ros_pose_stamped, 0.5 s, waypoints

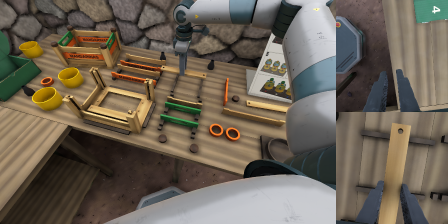R 671 -288 80, -3 -5 -100, -82 57 0, 33. L 381 435 219, 0 0 -100, 57 82 0, 18. Base. Head -18 54. Camera 124 -23 559, 55 -19 -81, -32 -95 0
right_pose: {position: {x: 0.6714, y: -0.2878, z: 0.0802}, orientation: {x: 0.461, y: -0.887, z: 0.016, w: 0.025}}
right_gripper: {position: 0.0328}
left_pose: {position: {x: 0.3812, y: 0.4350, z: 0.2187}, orientation: {x: -0.296, y: -0.955, z: -0.001, w: 0.001}}
left_gripper: {position: 0.0181}
base: {forward: 0.0000, left: 0.0000, turn_left: 0.000}
head: {pan: -0.323, tilt: 0.948}

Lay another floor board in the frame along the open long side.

right_pose: {position: {x: 0.6545, y: -0.0978, z: 0.1648}, orientation: {x: 0.461, y: -0.887, z: 0.015, w: 0.027}}
right_gripper: {position: 0.0228}
left_pose: {position: {x: 0.3814, y: 0.4358, z: 0.2183}, orientation: {x: -0.296, y: -0.955, z: 0.000, w: 0.001}}
base: {forward: -0.0001, left: 0.0000, turn_left: 0.000}
